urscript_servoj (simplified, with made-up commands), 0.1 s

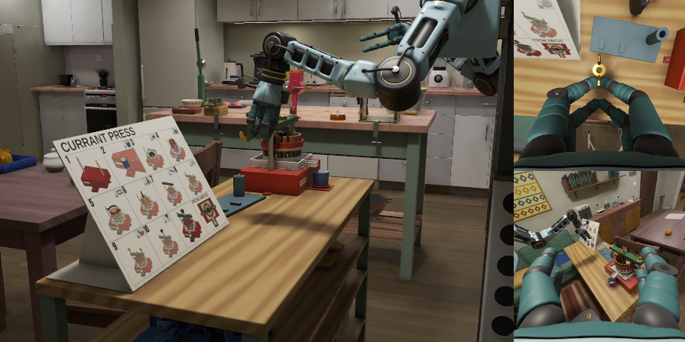R joints -33 22 58 142 -59 84 -128, 303 -288 457, 51 84 -20, 81 -54 -23, 112, tips 19 -66 131, 19 66 131, -19 66 131, -19 -66 131. L joints 16 34 -11 102 33 -97 107, 499 302 218, 22 4 -97, 3 -100 -4, 0, tips 19 6 130, 19 -8 131, -19 -5 130, -19 5 130. Torso joints 866. Base. Camera 22 1575 424, 35 -91 -21, -93 -36 0
right: servoj([-0.5736, 0.3778, 1.0159, 2.4778, -1.0285, 1.4675, -2.2261])
right: rq_move(0)
right: set_thumb([0.019, -0.066, 0.131])
right: set_index([0.019, 0.066, 0.131])
right: set_middle([-0.019, 0.066, 0.131])
right: set_ring([-0.019, -0.066, 0.131])
left: servoj([0.2853, 0.5965, -0.1871, 1.7780, 0.5797, -1.7002, 1.8626])
left: rq_move(255)
left: set_thumb([0.019, 0.006, 0.130])
left: set_index([0.019, -0.008, 0.131])
left: set_middle([-0.019, -0.005, 0.130])
left: set_ring([-0.019, 0.005, 0.130])
set_torso([0.866])
set_base([0.000, 0.000, 0.0000])

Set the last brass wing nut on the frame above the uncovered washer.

right: servoj([-0.5735, 0.3775, 1.0170, 2.4776, -1.0269, 1.4685, -2.2267])
left: servoj([0.4741, 0.5149, -0.3248, 1.7216, 0.6032, -1.7678, 1.7356])
left: rq_move(254)
left: set_thumb([0.019, -0.006, 0.124])
left: set_index([0.019, 0.011, 0.121])
left: set_middle([-0.019, 0.010, 0.121])
left: set_ring([-0.019, -0.011, 0.121])
set_base([0.000, 0.000, 0.0001])
